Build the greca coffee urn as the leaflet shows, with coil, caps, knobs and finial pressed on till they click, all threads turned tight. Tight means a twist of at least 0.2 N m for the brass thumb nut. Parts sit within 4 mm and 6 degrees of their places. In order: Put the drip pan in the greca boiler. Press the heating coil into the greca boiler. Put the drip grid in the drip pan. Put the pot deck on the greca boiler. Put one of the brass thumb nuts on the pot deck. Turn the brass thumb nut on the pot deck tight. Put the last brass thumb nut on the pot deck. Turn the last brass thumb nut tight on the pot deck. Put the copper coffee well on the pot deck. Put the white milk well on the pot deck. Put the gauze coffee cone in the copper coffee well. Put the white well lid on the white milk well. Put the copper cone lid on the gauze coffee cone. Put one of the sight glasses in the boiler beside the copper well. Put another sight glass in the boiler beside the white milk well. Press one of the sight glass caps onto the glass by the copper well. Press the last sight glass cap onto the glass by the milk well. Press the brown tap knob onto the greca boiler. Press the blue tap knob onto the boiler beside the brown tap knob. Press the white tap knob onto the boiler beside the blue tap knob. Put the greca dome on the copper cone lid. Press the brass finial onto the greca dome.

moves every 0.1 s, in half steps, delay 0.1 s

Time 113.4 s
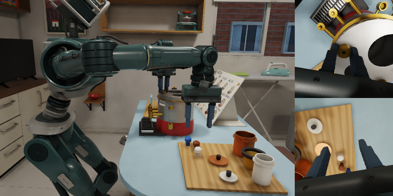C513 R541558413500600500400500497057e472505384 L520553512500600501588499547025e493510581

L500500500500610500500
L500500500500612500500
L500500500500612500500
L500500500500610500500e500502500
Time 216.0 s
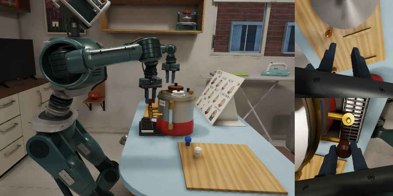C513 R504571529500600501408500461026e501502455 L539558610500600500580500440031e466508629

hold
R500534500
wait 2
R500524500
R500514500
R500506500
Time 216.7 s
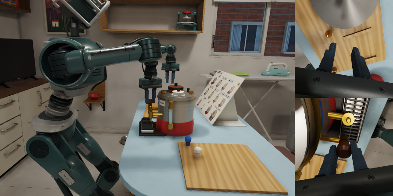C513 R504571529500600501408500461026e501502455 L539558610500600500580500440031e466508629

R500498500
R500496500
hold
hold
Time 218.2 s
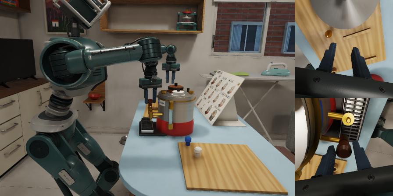C513 R504571529500600501408500461034e501502454 L539558611500600500580500440031e466508629

R504404491497498501500
R517400475497490501504
R537422444500474500500
R555450416500460500500
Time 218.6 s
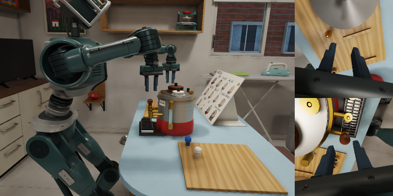C513 R506552527500600500409500458038e499493451 L539558611500600500580500440031e466508629

R565470401500454500500
R567484397500454500500
R567492397498454499500
R567500397498452499500
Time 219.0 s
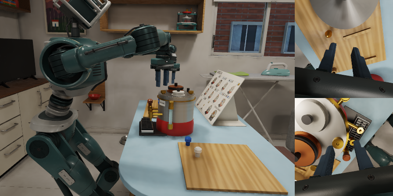C513 R519544507500600501427501431038e498494434 L539558611500600500580500440031e466508629

R564516398500454500500
R561538405499458502500
R553564417498464499500
R545586433498472499500
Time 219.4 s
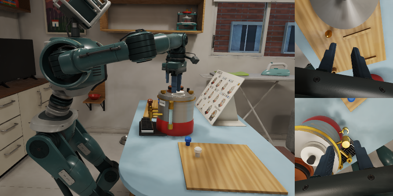C513 R533547485499600502454501411038e495500420 L539558611500600500580500440031e466508629

R533602447498480499500e495544478
R528610458498484499500e496542485
R522612464500488500500
R518604469500490500500
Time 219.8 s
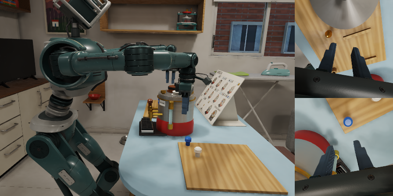C513 R541568473500600501470501405038e493509414 L539558611500600500580500440031e466509629

R512578479
R508550488501496498500
R504522496
hold
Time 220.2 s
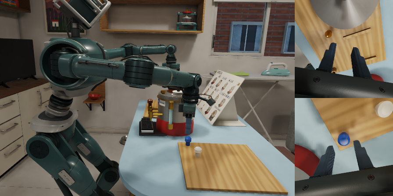C513 R544586468500600501475501403038e493518414 L539558611500600500580500440031e466509629

hold
hold
hold
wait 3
R499520502
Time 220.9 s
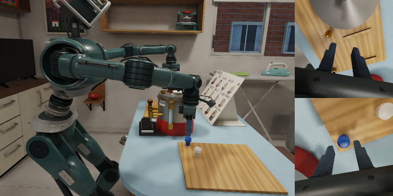C513 R545587468500600502475502403038e493518414 L539558611500600500580500440031e466509629

R499540502
R500546500
R500538500
R500524500498500499500
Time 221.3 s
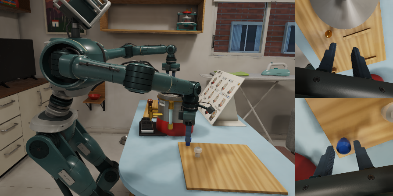C513 R545594468500600502475502403038e493521415 L539558611500600500580500440031e466509629

hold
hold
R500500500500500500478
hold
hold
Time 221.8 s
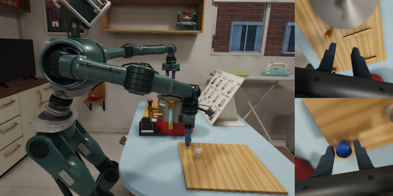C513 R545596468500600501475501403038e494523415 L539558611500600500580500440031e466509629

hold
hold
hold
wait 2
R496474504
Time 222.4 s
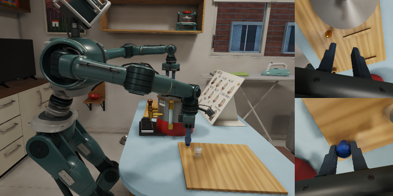C513 R545597468500600501475501403026e494523415 L539558611500600500580500440031e466509629

R490444511
R486414520
R479396528
R476384530
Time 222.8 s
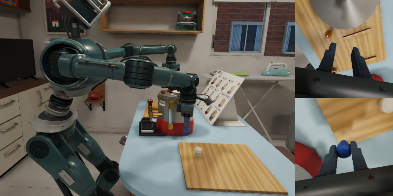C513 R543586470501600501475501403026e493518414 L539558611500600500580500440031e466509629

R475384532
R474388534e499440511
R470388539
R463396547502496501500
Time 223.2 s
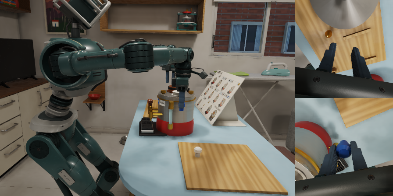C513 R536558478501600501475501403026e493506415 L539558611500600500580500440031e466509629

R456406556502492501500
R446422569499488502500
R436442580499484502500
R430470588500480500500
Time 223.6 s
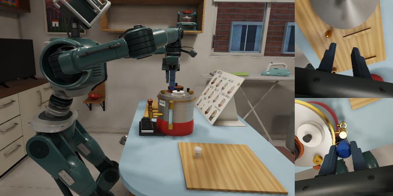C513 R525539491500600501482501402026e494496422 L539558611500600500580500440031e466509629

R428498591500478500500
R435538582500482500500
R444572568500486500500e517520546
R460594549502490501500e516532535
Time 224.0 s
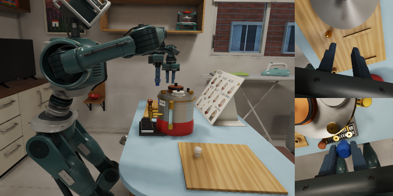C513 R510542509500600500496500400026e498493434 L539558611500600500580500440031e466509629

R471602535502494501500
R481588524
R488560514
R495530506500498500500
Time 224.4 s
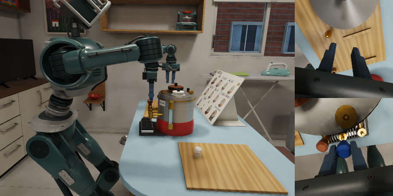C513 R505561516500600500500500400026e501501441 L539558611500600500580500440031e466508629

R497508501
R500500500
hold
hold
hold
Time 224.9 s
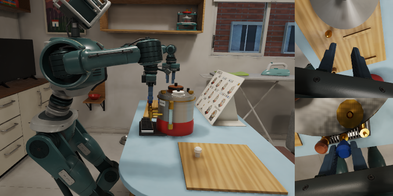C513 R504564517500600500501500400026e501503442 L539558611500600500580500440031e466508629

R503512499
R503526499
R500524500
R500516500501500498500
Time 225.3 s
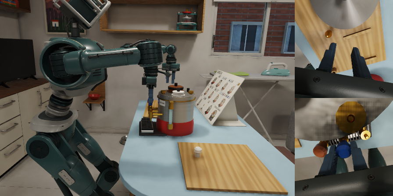C513 R504567517499600500501500400026e501505442 L539558611500600500580500440031e466508629

R500514500
R500516500
R500512500
hold
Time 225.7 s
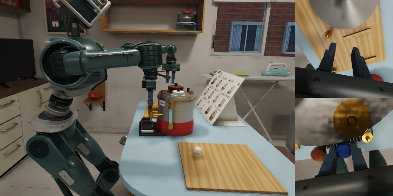C513 R504570517500600500501500400026e502507442 L539558611500600500580500440031e466508629

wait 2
R500508500
R500518500
R500524500
R500532500
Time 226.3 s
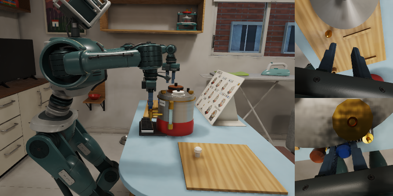C513 R505571517501600500501500400026e502507442 L539558611500600500580500440031e466508629

R500534500
hold
hold
R500524500
R500514500
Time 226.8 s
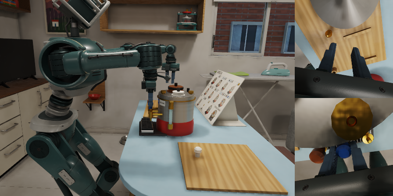C513 R504571517501600501501501400026e502508442 L539558610500600500580500440031e466508629

R500504500
R500498500
R500496500
hold
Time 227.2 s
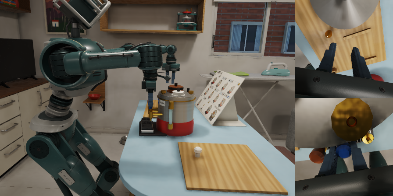C513 R505571516501600501501501400026e502508442 L539558611500600500580500440031e466509629

hold
R500500500500500500500
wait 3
R500500500500500500510
R500500500500500500508
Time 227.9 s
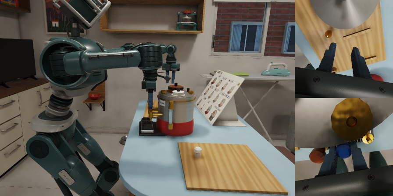C513 R505571516501600501501501400026e502507441 L539558611500600500580500440031e466508629

hold
hold
R500490500
R501462498499500502500
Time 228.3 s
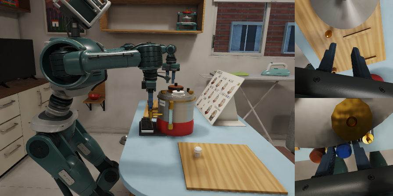C513 R505571516501600501501501400034e502507441 L539558611500600500580500440031e466508629

R504432493
R512408481
R524402461
R541420435
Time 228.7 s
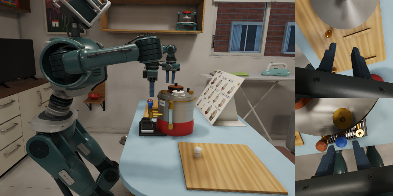C513 R506555513500600500501500400034e500501439 L539558611500600500580500440031e466508629

R553454417500502500504
R558494406
R561522401
R560538398499500502500
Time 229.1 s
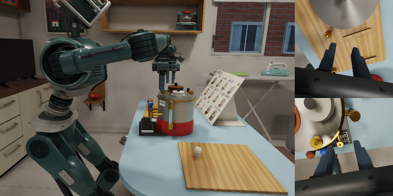C513 R518548495501600501500501400038e496498425 L539558611500600500580500440031e466508629

R561544401
R561546401e475524447
R560546402e476520454
R559544404
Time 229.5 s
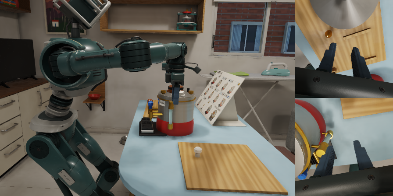C513 R531557474500600501500501400038e491505411 L539558611500600500580500440031e466509629

R557548403
R555556407
R551568416
R541584431
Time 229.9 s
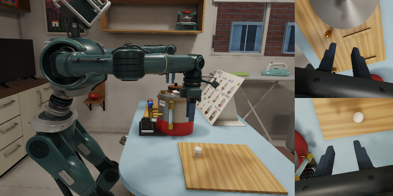C513 R544568453500600502500502400038e487510404 L539558611500600500580500440031e466508629

R529588450
R517574470
R508548488
R504524496
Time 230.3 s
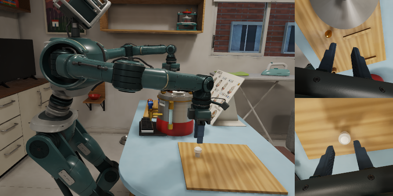C513 R550585444500600502500502400038e486518403 L539558611500600500580500440031e466508629

hold
R499500502
hold
R500506500
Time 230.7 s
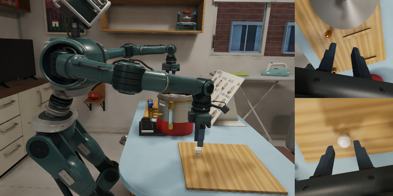C513 R550587444500600501500501400038e487520404 L539558611500600500580500440031e466508629

R500526500500498500500
R499542502
R500544500
R500536500
